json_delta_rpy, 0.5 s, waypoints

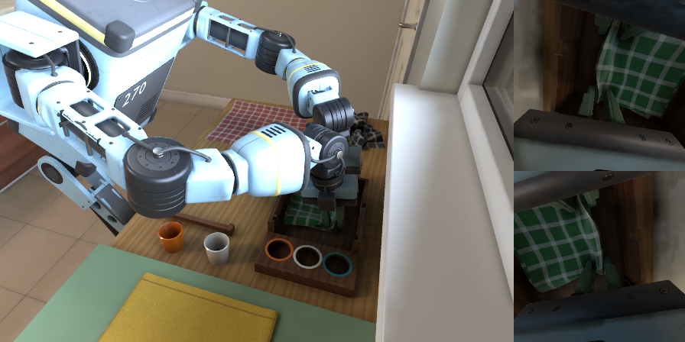R 642 -136 30, 23 6 -97, 97 0 23, 18. L 639 -37 28, 21 -6 -98, -98 -1 -21, 18. Base. Camera 651 -705 605, -25 74 -62, 95 32 0

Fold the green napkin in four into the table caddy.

{"right": {"position": {"x": 13.5, "y": 0.2, "z": 25.4}, "rotation": {"roll": 0.1, "pitch": -6.1, "yaw": 0.0}, "grip": 0.32}, "left": {"position": {"x": 14.2, "y": -0.2, "z": 23.8}, "rotation": {"roll": -0.1, "pitch": -6.1, "yaw": 0.0}, "grip": 0.32}, "base": {"forward": -0.1, "left": 0.0, "turn_left": 0.0}}
